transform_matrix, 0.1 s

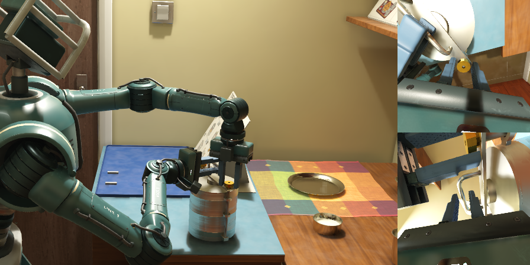R 550 132 214, 91 40 -8, -8 -2 -100, 22. L 570 51 192, 0 0 -100, 77 -63 0, 33. Base. Camera 91 -1306 797, 26 92 -31, 97 -26 5
right matrix: 0.398 -0.075 0.914 0.550 -0.917 -0.016 0.398 0.132 -0.016 -0.997 -0.075 0.214; gripper: 0.022
left matrix: 0.633 0.774 0.000 0.570 0.774 -0.633 -0.001 0.051 0.000 0.000 -1.000 0.192; gripper: 0.033
base: 0.000 0.000 0.000

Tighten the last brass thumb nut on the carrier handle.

right matrix: 0.398 -0.075 0.914 0.550 -0.917 -0.016 0.398 0.132 -0.015 -0.997 -0.075 0.214; gripper: 0.026
left matrix: 0.634 0.773 0.000 0.570 0.773 -0.634 -0.001 0.051 -0.001 0.000 -1.000 0.192; gripper: 0.039
